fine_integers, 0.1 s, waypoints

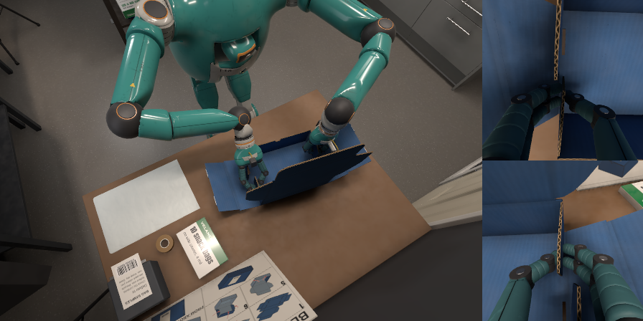R 583 -131 27, 71 -6 -70, -10 -100 -1, 0, tips 0 -9 146, 12 7 146, -12 5 146. L 552 109 35, 0 0 -100, -14 -99 0, 0, tips 0 7 145, 12 -8 146, -12 -8 146. Base. Camera 782 -291 808, -36 18 -92, 42 91 1
58301,-13126,2714,28686,-1500,12072,0,0,-875,14556,1152,705,14609,-1152,541,14613,55233,10946,3455,31315,-2147,9,0,0,717,14476,1151,-759,14619,-1152,-783,14597,0,0,0

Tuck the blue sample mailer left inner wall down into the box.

58283,-13718,2204,28096,-985,13645,0,0,556,13855,1152,-68,14256,-1151,-770,14009,55138,10945,3111,31308,-2126,2,0,0,-525,13888,1151,191,14244,-1151,161,14239,-5,6,3
